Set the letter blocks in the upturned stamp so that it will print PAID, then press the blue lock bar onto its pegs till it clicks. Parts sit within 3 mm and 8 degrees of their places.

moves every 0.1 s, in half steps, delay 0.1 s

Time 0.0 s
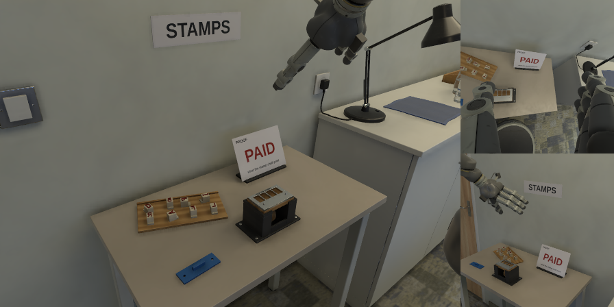C528 R552542434488573567581468549153t500408676i530590678m500590678r470590678e634448338

hold
Ri500503499r500503499
Ri500513494r500513494
Ri500520490r500520490
Ri500528482r500528482
Ri500522485r500522485
Ri500515489r500515489
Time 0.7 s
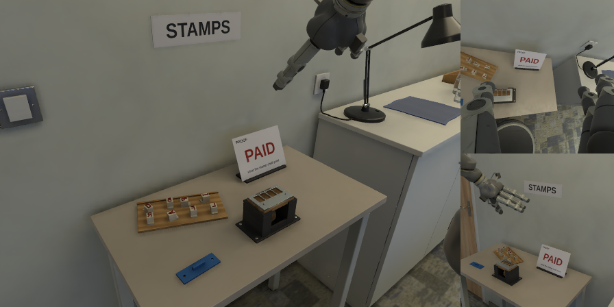C528 R552542434489573567581468549153t500407676i530613666m500590678r470613666e634448338

Ri500507494r500507494
hold
Rt500501500i500501499m500499500r500501499
R492508501t500509500m500491500
R480522503t500512500m500488500
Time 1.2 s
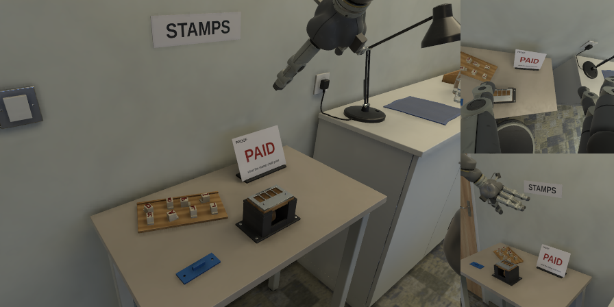C528 R552542434489573567581468549153t500407676i530621661m500590678r470621661e634448338

R462540504497496498500t500511500m500489500
R445554506494492495500t500509499m500490499
R438562508492486494500t500508499m500489499
R438566508488480493500t500507500m500489500
R438566508485474491500t500507500m500488500
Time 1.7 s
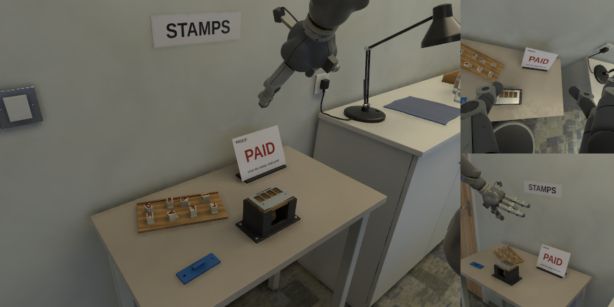C528 R539556436487577562575467557123t500424676i530623659m500570678r470623659e619449346

R438564508485472491500t500507500m500488500
R437564510483470492500t500508500m500488500
R437564510485468493500t500508500m500488500
R437564510485468496500t500508499m500488500
R437564510485468496500t500509500m500488500
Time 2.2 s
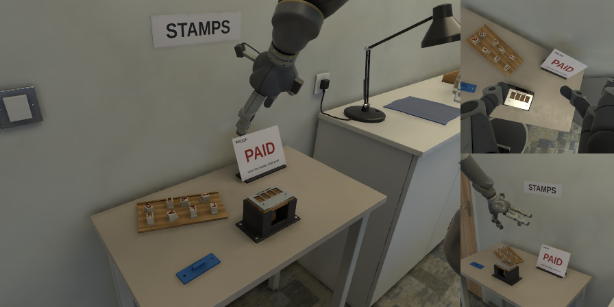C528 R521575438480587545554471579096t500434676i530623659m500553678r470623659e602456359

R437566510485468496500t500509500m500488500
R437566510484468498500t500510500m500488500
R437564510486468499500t500510500m500488500
R437564510486468502500t500510500m500488500
R437566510488468503500t500511500m500488500
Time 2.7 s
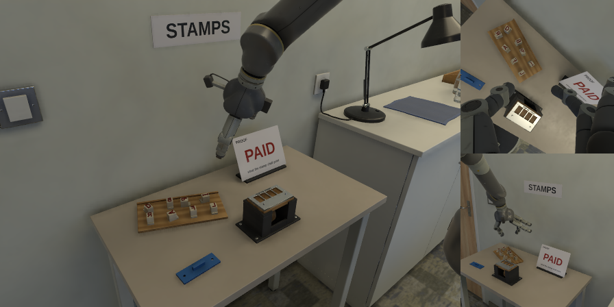C528 R505592439473593527529481594069t500445676i530623659m500537678r470623659e591468381

R439566511489466504500t500512500m500495500
R437566510488466506500t500512500m500495500
R437564510490468507500t500512500m500497500e489596583
R437566510490472507500t500512500m500497500
R437566510492478507500t500513500m500498500
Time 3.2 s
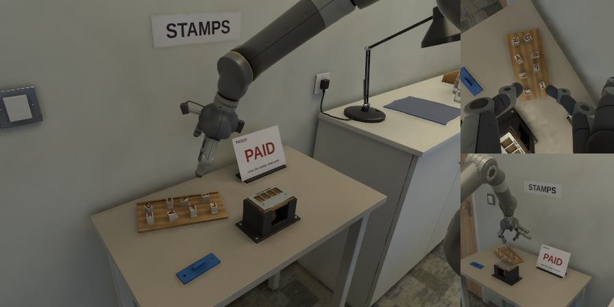C528 R485613442465594504496494600041t500462676i530623659m500526678r470623659e586491404

R443564509495484506500t500505499i500501499m500492498r500501499
R452562506t500515495i500499501m500475490r500499501
R469552504500496503500t500503499i500502498m500497499r500502498
R484536501t500513496i500500499m500488495r500500499
R497518500t500498502i500503497m500515505r500503497
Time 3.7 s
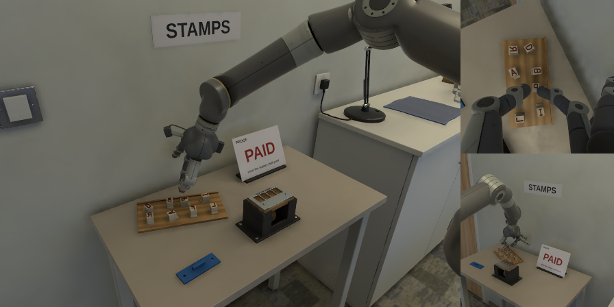C528 R473630443463593497485497599013t500476674i530622660m500512674r470622660e578514412

Ri500505496r500505496
Ri500505496r500505496
Ri500504496r500504496
Ri500501499r500501499
R500506500i500501499r500501499
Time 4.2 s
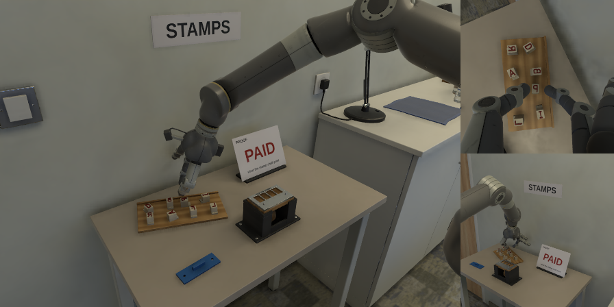C528 R473631443462593497486497599026t500474675i530624658m500524678r470624658e577516412

R500516500i500503497r500503497
R500526500
R500530500
R500530500
R500530500
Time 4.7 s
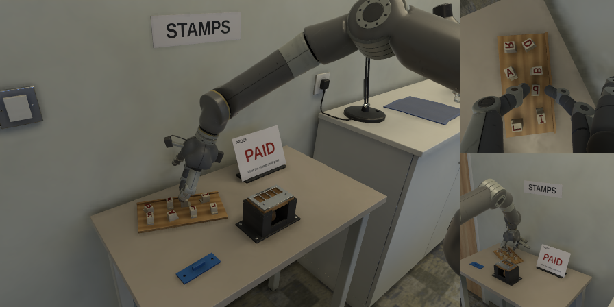C528 R473637443462593497486497599027t500474676i530622659m500524678r470622659e576519412

R500524500
R500516500
R501508498
hold
hold
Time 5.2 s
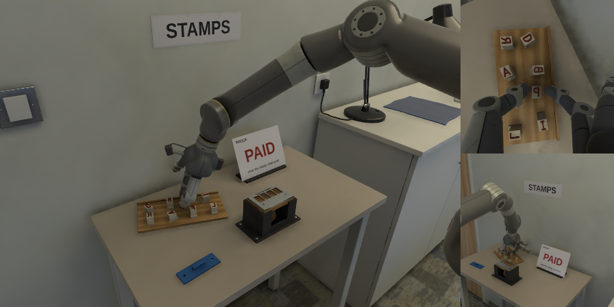C528 R473642443462593497486497599027t500474676i530622659m500524678r470622659e575523413

hold
Ri500503498r500503498
Rt500504500m500492500
Rm500491500
Rt500504500m500496500
Rt500504500m500496500
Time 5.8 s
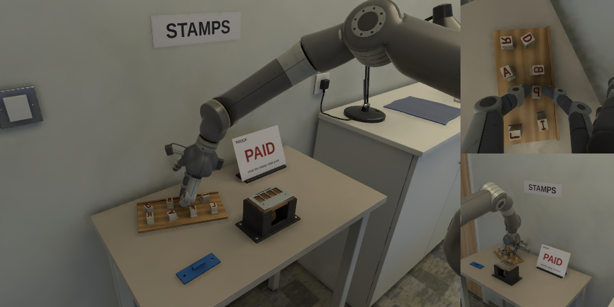C528 R473642443462593497486497599018t500477676i530624657m500518678r470624657e575523413

Rt500504500
Rt500505500
Rt500501500i500499501m500497499r500499501
Rt500504498i500494505m500492497r500494505
Ri500493506m500491496r500493506
Rt500506498i500492506m500490497r500492506
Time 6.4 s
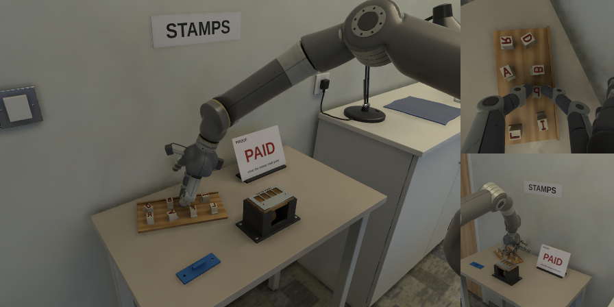C528 R473642443462593497486497599014t500479676i530622659m500516678r470622659e575523413

R500492500i500492506r500492506
R500482500i500492506r500492506
R503464500i500492505r500492505
R507446500500502500500i500492505r500492505
R524442498501510498500i500492505r500492505
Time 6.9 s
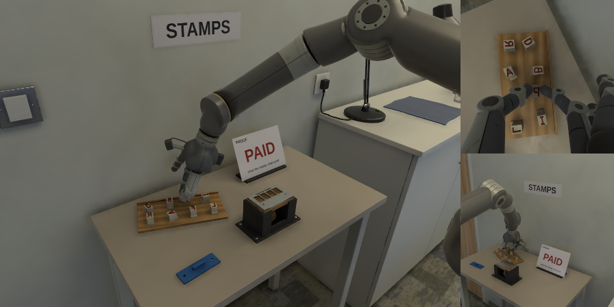C528 R473636443462592498486497599013t500479676i530610668m500516678r470610668e576520412

R552456492502520497500i500492505r500492505
R575468487504534495500i500492505r500492505
R591474487505548494500i500492504r500492504e509398442
R601476487505556494500
R605476488505560496500
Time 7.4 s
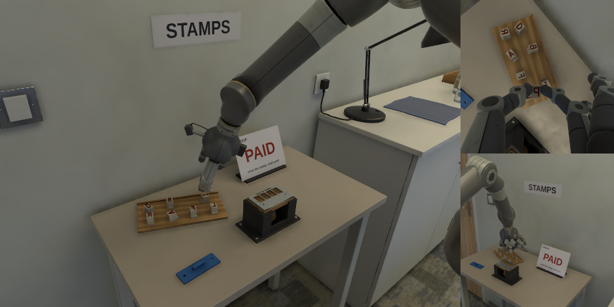C528 R492625441467593512517493598013t500479676i530598675m500516678r470598675e581496404

R608474487503562500500i500497501r500497501
R611474487500564503500
R614474489498562503500
R613474488496556505500
R599480490498542506500
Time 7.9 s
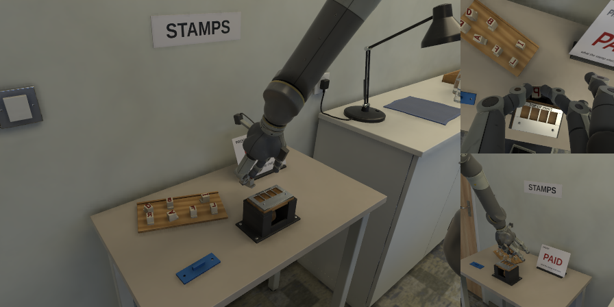C528 R523618437476593529569495572013t500479676i530594676m500516678r470594676e580475380

R579488493499524502500
R552500495498510499500
R525514497
R510516500
R502508501501500498500
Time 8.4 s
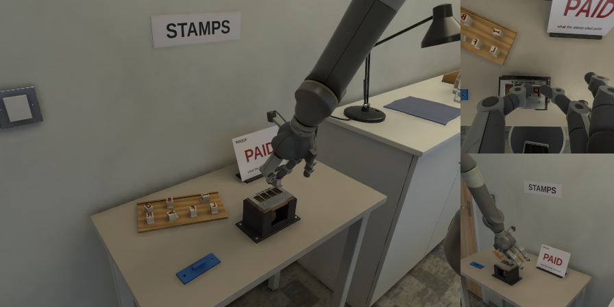C528 R538617435479592532580498560013t500479676i530594676m500516678r470594676e585469374

hold
hold
R500506500500502497500
R502510501501504496500
R502510501
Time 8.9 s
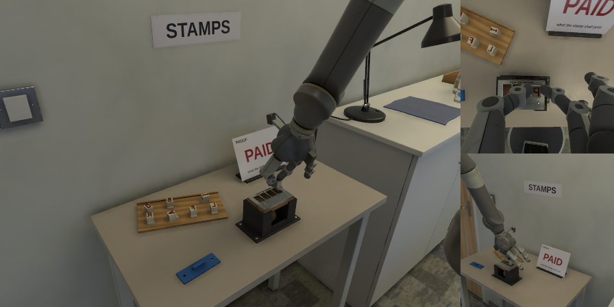C528 R539619436481593532581496559013t500479676i530594676m500516678r470594676e583470373

R500508500
R502506501
R500506500
R500506500
R500506500
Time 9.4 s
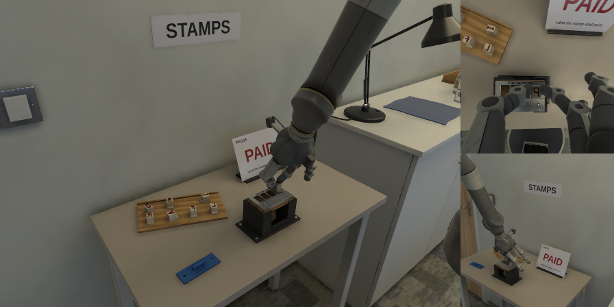C528 R539621436482593533581495558013t500479676i530594676m500516678r470594676e580471373

R500506500
R500506500
R500506500
hold
hold
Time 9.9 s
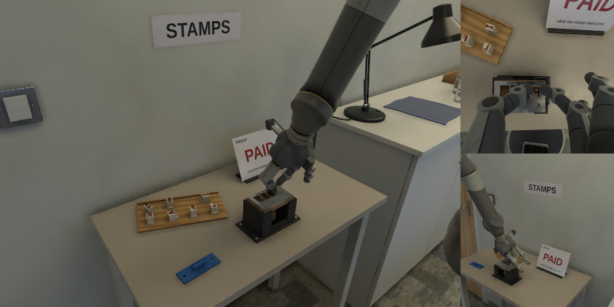C528 R539622436482593533581495558013t500480676i530594676m500516678r470594676e579472373

Rt500504498m500493497
Rt500502499m500498499
Rt500499500m500501500
Rt500498500m500502500
Rt500496500m500503500
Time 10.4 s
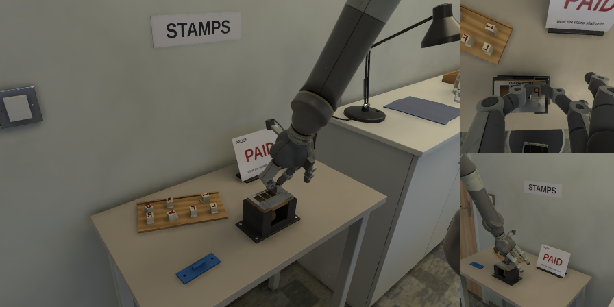C528 R539622436482593533581495558016t500479676i530594676m500517678r470594676e579472373

Rt500495500m500504500
Ri500514493m500506500r500514493
Ri500517491r500517491
Rt500499500i500521488r500521488
Ri500517488r500517488
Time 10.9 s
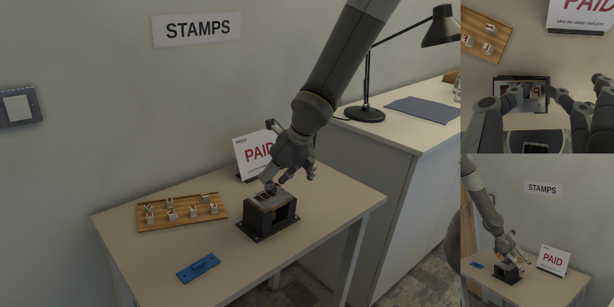C528 R539622436482593533581495558027t500474676i530607670m500523678r470607670e579472373

Ri500513490r500513490
Ri500508493r500506495
R500498500
R502486501r500505496
R500474500i500501499
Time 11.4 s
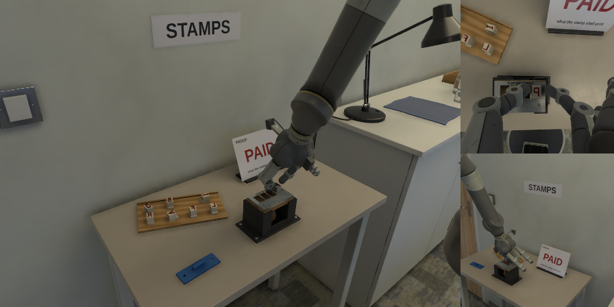C528 R539622436482593533581495558027t500474676i530624658m500524678r470622659e579472373

R491462498
R476458499497498500500r500502498
R448476498496498502500
R422500500495496504500
R396516498494494505500r500503497e473534535
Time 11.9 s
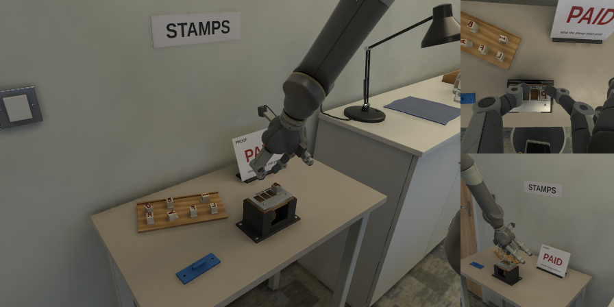C528 R530614435480593531580497559027t500474676i530624657m500524678r470622659e583468371

R383520498491494508500e472542546
R380522499491492511500
R378522497493492510500
R378522495498494506500
R376520493503494502500
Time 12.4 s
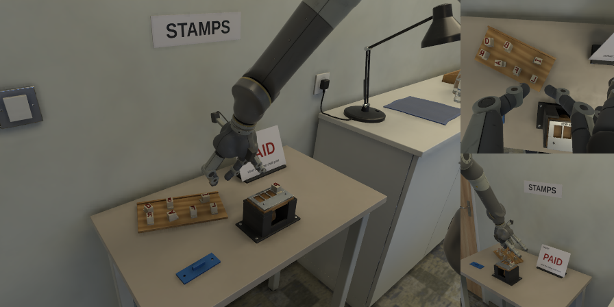C528 R498620435473594523577507564027t500474676i530624657m500524678r470622659e574481381

R376520493506494499500
R378522495510496497500
R382522495512498497500
R386520493511498496500
R400522496510498497500
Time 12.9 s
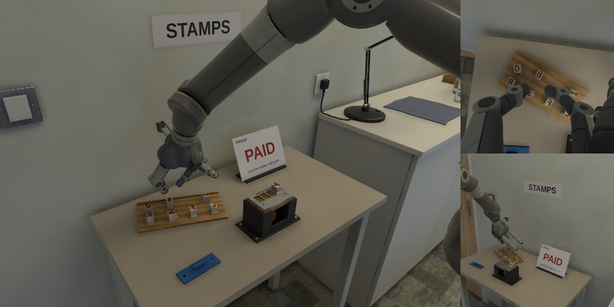C528 R464626434475593528574500567027t500474676i530624657m500524678r470622659e554502375

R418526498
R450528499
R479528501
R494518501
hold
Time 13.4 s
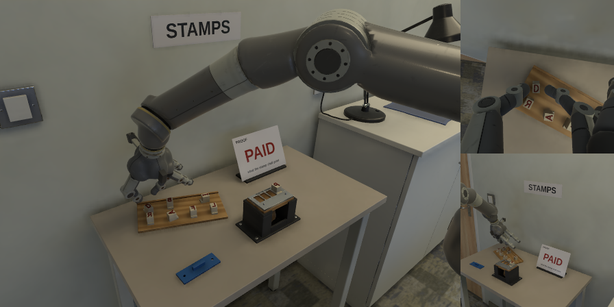C528 R449632433476592530574497567027t500474676i530624657m500524678r470622659e544524373

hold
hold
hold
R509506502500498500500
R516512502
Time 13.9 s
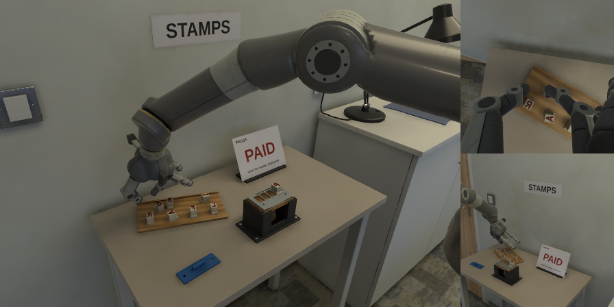C528 R449633433475592531573497568027t500474676i530624657m500524678r470622659e544524373

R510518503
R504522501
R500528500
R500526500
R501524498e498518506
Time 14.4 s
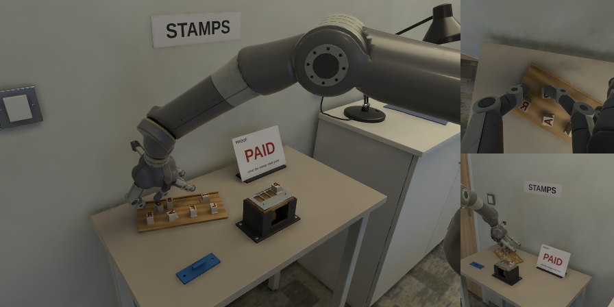C528 R450638434475592531573497568026t500474676i530624657m500523677r470622659e544526373

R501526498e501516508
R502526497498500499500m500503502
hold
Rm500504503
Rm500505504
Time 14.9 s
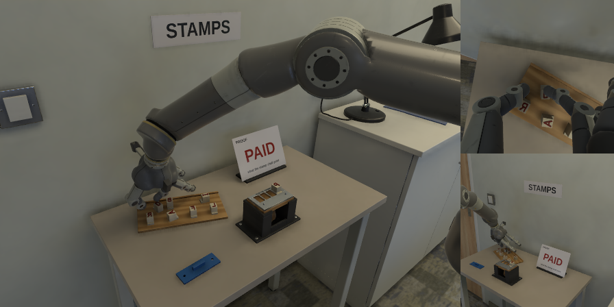C528 R450639434475591532573496568025t500474676i530624657m500522676r470622659e544527373

R502522497
R502510497m500506505
R502498497
R504486501
R508476503m500505502
R512468507m500500499
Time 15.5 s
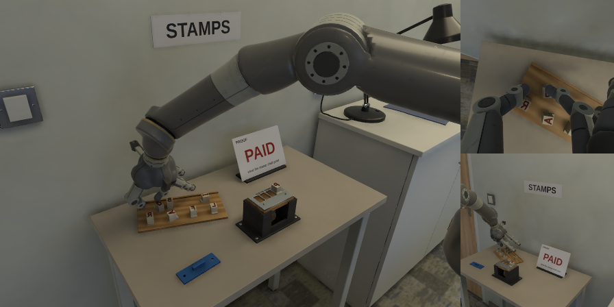C528 R451637433476592531573496568030t500474676i530624657m500526680r470622659e544525373

R520470507m500497498
R520478507
R517488508
R509494505m500499499
hold
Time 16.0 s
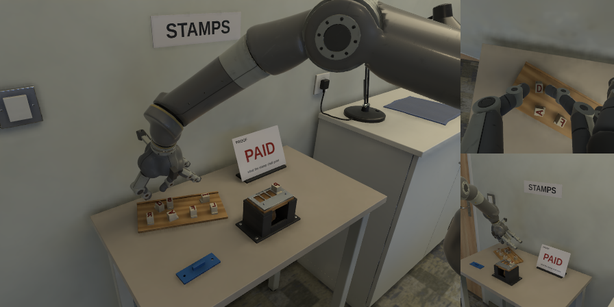C528 R455631436475592531573497568028t500474676i530624657m500525679r470622659e547517374

hold
hold
R503500502
R506500502 B502500502
R510500497500502500500 B505500506
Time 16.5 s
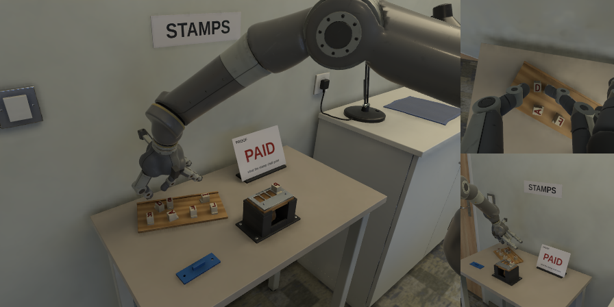C528 R456631436475592531573497568027t500474676i530624657m500524678r470622659e547516375

R511500496 B508500509
R515500494 B509500510
R521500499500502500500 B511500512
R527500501500504500500 B513500514
R529500503500504500500 B514500516
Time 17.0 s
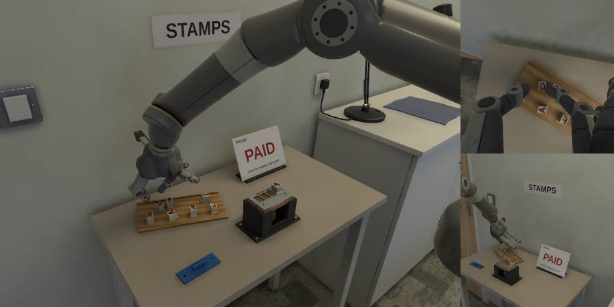C528 R454631433475592530572497570027t500474676i530624657m500524678r470622659e545512374

R535502506498506499500 B514500516
R538498509498506499500 B515500516
R539498513501506499500 B515500517
R535500515500506500500 B514500516
R534500513500506500500 B513500515
